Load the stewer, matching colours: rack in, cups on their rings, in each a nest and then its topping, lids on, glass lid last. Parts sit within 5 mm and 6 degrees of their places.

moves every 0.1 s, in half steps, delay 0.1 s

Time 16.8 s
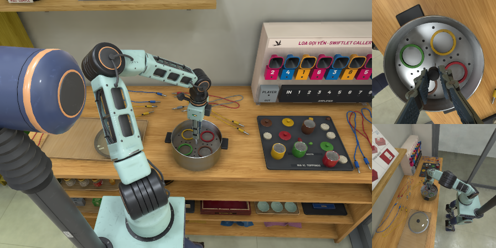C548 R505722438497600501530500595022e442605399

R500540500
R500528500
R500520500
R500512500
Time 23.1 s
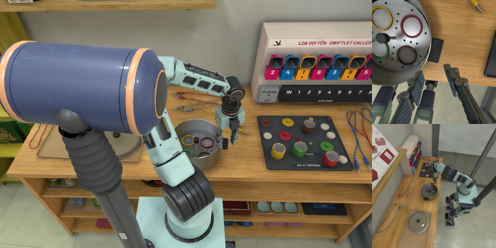C548 R537719423501600500594499535045e463608395

B500464500
B500463500
B500462500
B500461500
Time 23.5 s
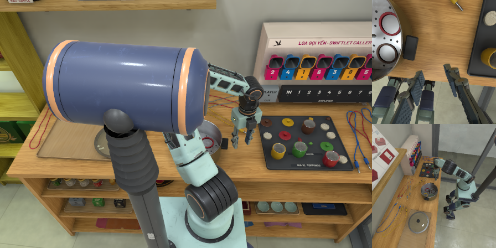C548 R552719422501600500594499535045e479608395

B500460500
B500460500
B500460500
B500459500
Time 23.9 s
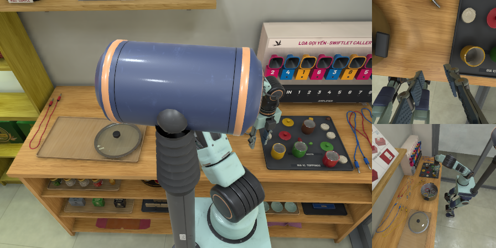C548 R569719422501600500594499535045e496608394

B500459500
B500459500
B499460500
B499461500
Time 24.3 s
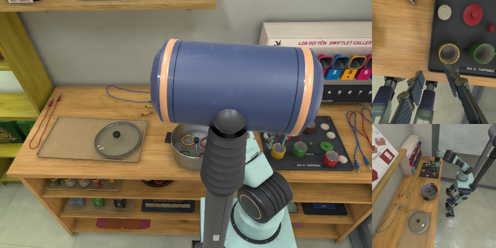C548 R587719421501600500594499535045e514608394

B500461500
B500461500
B500462500
B500464500
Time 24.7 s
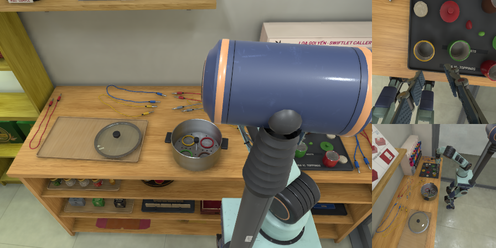C548 R604719421501600500594499535045e531608393

B500464500
B500465499
B500467499
B500469500
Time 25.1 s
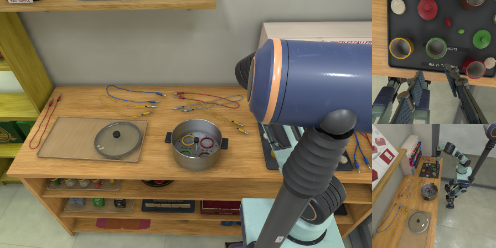C548 R620719420500600500594499534045e546608393

B500470501
B500471500
B500473500
B500475500
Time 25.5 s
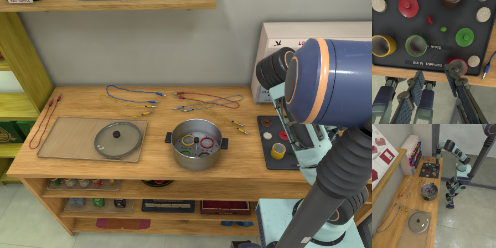C548 R633719420500600500594499534045e560608393

B500477500
B500479500
B500481500
B500483500
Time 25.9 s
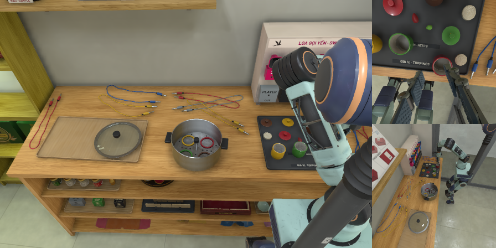C548 R644719419500600500594499534045e570608392

B500486500
B500488500
B500490500
B500492500
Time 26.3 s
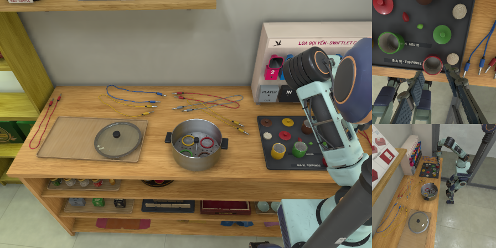C548 R650719419501600500594499534045e576608392

B500495500
hold
hold
hold
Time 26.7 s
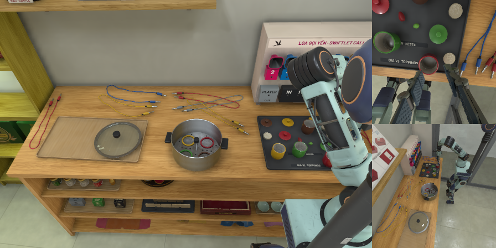C548 R652719419500600500594499534045e579608392

R495520497500500500529
R489542495
R486562493e501524521
R486572493e502532528
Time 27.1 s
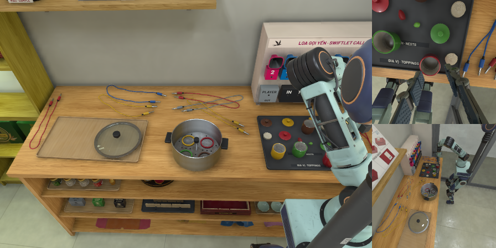C548 R651723419500600500594500534051e579609393

R489564495e503532526
R496548496e508522520
R499532497500500500500
R500520500
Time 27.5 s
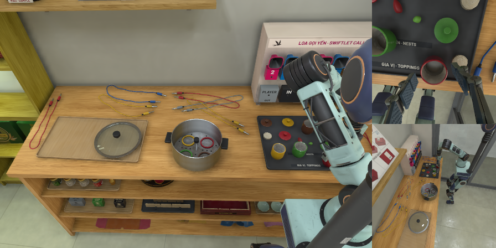C548 R649737417500600500594500534074e579615399

hold
R500502500
hold
hold
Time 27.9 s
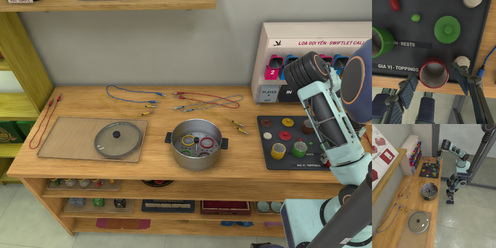C548 R649739417500600500594500534074e580616400

R500500500500500500478
hold
hold
hold
hold
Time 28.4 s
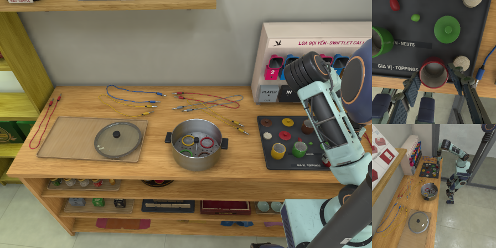C548 R649739417500600500594500534055e580616400

R499500502500500500495
R499496502
R497480501
R491458500500502500500
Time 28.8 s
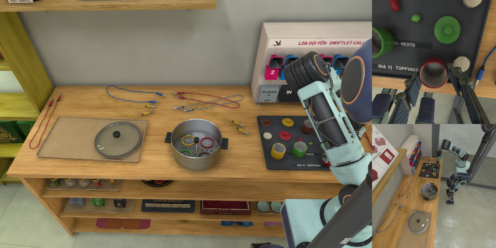C548 R649739417500600500594500534055e580616400

R466440505500508500500e462472456
R439430514500514500500e439474438
R417436519500520500500e428482430
R404446522499522502500e427490428
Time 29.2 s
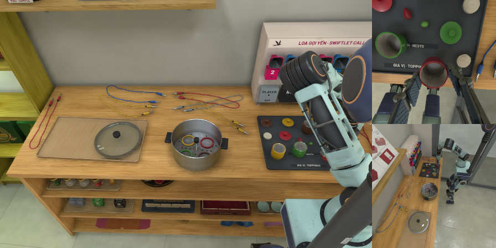C548 R642727419501600500596499529055e572610390

R399456523499522502500e431500432
R394462525501524503500e434506431
R392470524501524503500e440512437
R392476524499522502500e447516440
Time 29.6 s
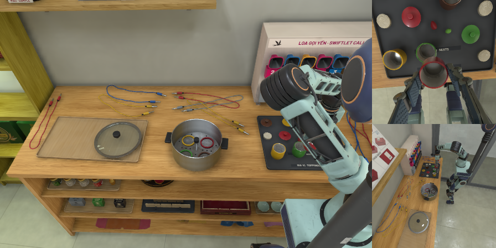C548 R620717424501600500599499512055e556610375

R392480524499522502500e453520445
R392482524501524503500e458522450
R389486525501524503500e462524456
R389492525499522502500e467526463
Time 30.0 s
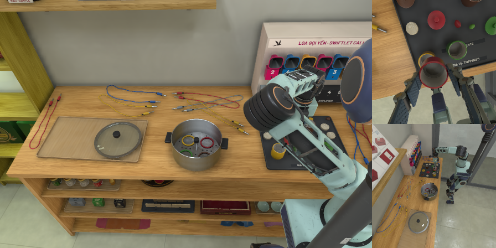C548 R597712428501600500600499495055e545615362

R389496525499522502500e470528470
R389496525501522503500e473530473
R389498525501522503500e477530479
R389500525501524503500e480530486
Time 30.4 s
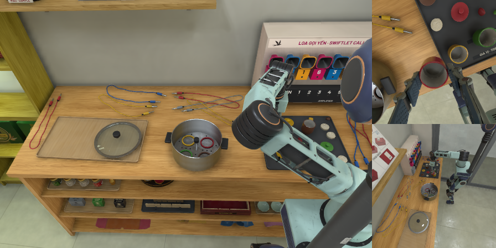C548 R573711434501600499598499478055e538621355

R389500525502524501500e482528491
R389498525501524503500e484530496
R389500525501522503500e487532504
R391500526501522503500e490530511
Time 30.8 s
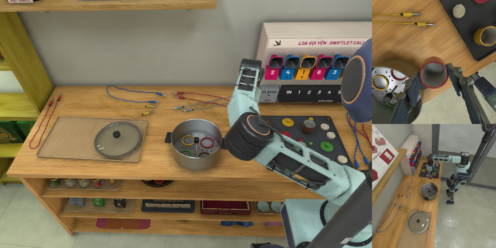C548 R549711439501600499592499461055e534628353

R394498525501522503500e494528517
R403500523501520503500
R427500517501516503500
R452498512501512503500
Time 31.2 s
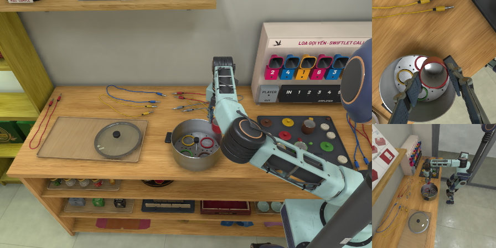C548 R526711444501600499585499447055e533635356

R478498509
R494500504
hold
hold
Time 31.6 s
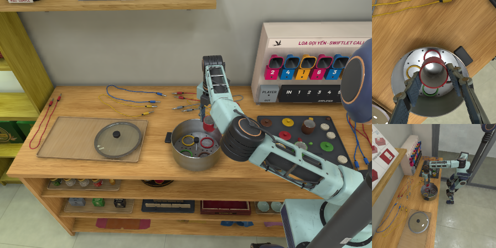C548 R519711445500600499582500443055e533636359

hold
hold
R499516502
R497536501
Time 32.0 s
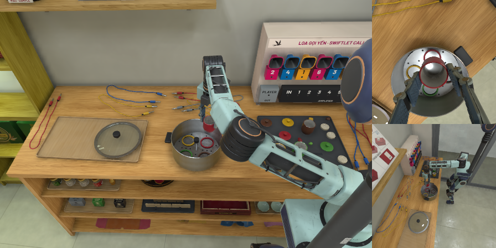C548 R519711445500600500582500443055e533636358

R495560502e489536499
R493574501
R493576501
R496568500
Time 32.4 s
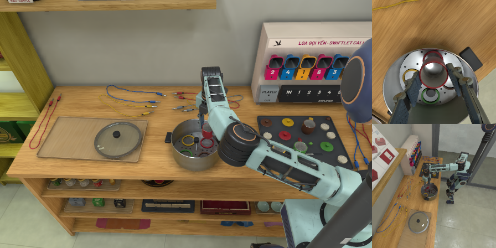C548 R518725445500600499582500443055e531643359

R498548499
R500532500e496522500
R500522500
R500518500
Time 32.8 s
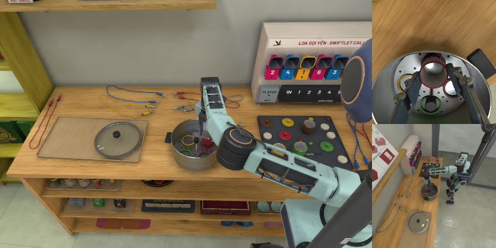C548 R518735445500600499582500443055e530648360

R500510500
hold
hold
R500500500500500500510
hold
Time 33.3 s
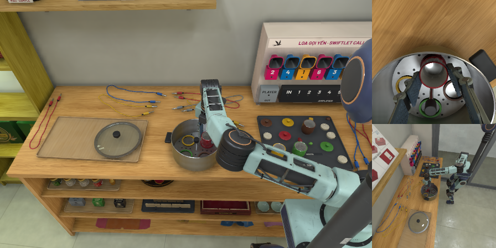C548 R518737445500600500582500443055e530650360

hold
hold
R500496500
R500480500
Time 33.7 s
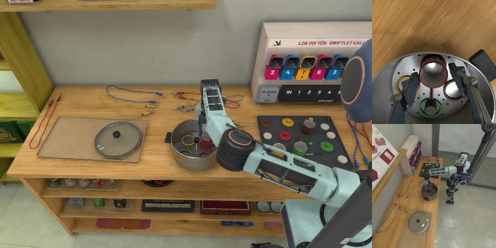C548 R518737445500600500582500443065e530650360

R500458500
R503430499
R508410497e507458490
R520400496e508458488
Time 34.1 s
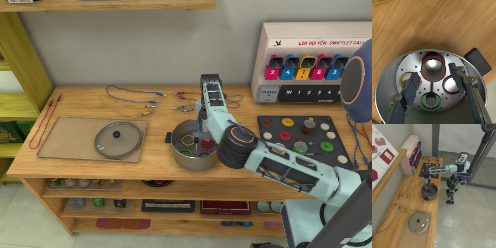C548 R518728445500600500582500443065e531644359

R530402493
R548410493
R567420491
R585438487e513456487
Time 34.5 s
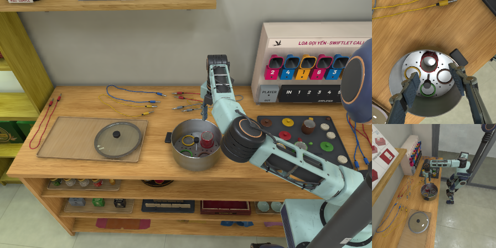C548 R524707444500600500582500443065e533633356

R595458485e512468486
R602480484e512472490
R606496486e511476496
R606510484e510482503
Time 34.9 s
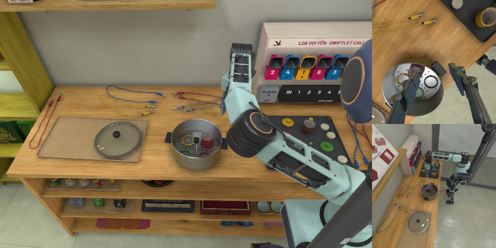C548 R544697441499600500582501443065e536625354

R606520484e509488509
R604528485e510492516
R600534487e510494521
R598542487e511498528
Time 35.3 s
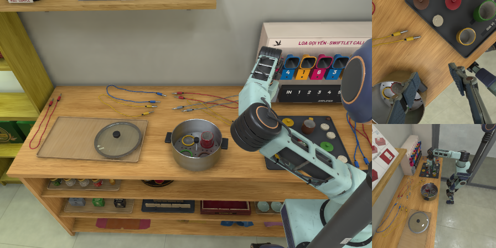C548 R567701438499600500582501443065e539621355

R597544486e511502532
R597546484e513504540
R597546486e518502545
R598548487e522506554
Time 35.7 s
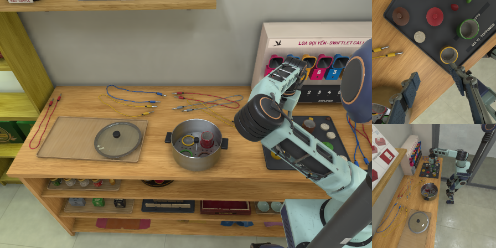C548 R588710435499600500582501443065e542621363

R596546487502502496500
R592544486
R582540487e530510555
R565532490e526512547
